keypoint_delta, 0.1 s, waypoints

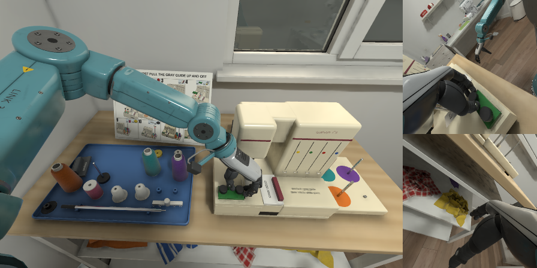R 432 656 21, 0 100 0, 38 0 93, 96, tips 15 -12 123, 21 106 124, 4 106 125. L 104 420 247, 0 100 0, -97 0 25, 20, tips 15 -29 124, 24 -64 125, 6 -64 125. Base. Head 22 42. Camera 1335, 0 67 75, 100 0 0

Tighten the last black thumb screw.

R500500500 L500500498493500485505501511t500500500i500500500m500500500 B499500500 E498501
